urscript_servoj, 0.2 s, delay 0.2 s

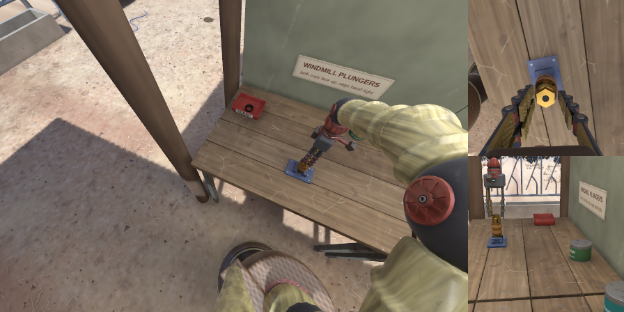R joints -33 11 26 93 0 50 -72, 496 305 1036, 0 0 -100, 96 26 -1, 42. Torso joints 243. Base. Camera 18 245 1715, 30 36 -88, 76 -65 0
servoj([-0.5775, 0.1869, 0.4503, 1.6269, 0.0015, 0.8776, -1.2599])
rq_move(174)
set_torso([0.243])
set_base([0.000, 0.000, 0.0000])

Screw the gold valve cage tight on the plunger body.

servoj([-0.5773, 0.1874, 0.4499, 1.6265, 0.0007, 0.8796, -1.2594])
rq_move(255)
